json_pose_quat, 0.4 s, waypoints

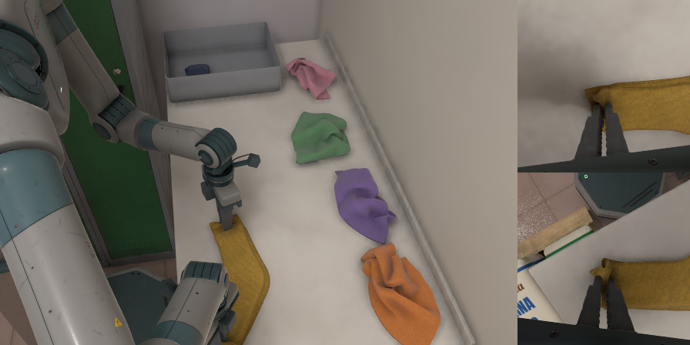R 301 -392 15, 3 3 -100, 71 71 4, 9. L 396 -94 16, 1 -4 -100, 15 -99 4, 7. Base. Camera 258 -855 1029, 20 65 -73, 95 -30 -1
{"right": {"position": [0.301, -0.392, 0.015], "rotation": [0.008, 0.383, 0.924, 0.021], "gripper": 0.009}, "left": {"position": [0.396, -0.094, 0.016], "rotation": [0.021, 0.997, 0.078, 0.002], "gripper": 0.007}, "base": [0.000, 0.000, 0.000]}

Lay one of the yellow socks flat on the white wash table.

{"right": {"position": [0.306, -0.386, 0.012], "gripper": 0.004}, "left": {"position": [0.397, -0.099, 0.013], "rotation": [0.020, 0.997, 0.078, 0.002], "gripper": 0.002}}
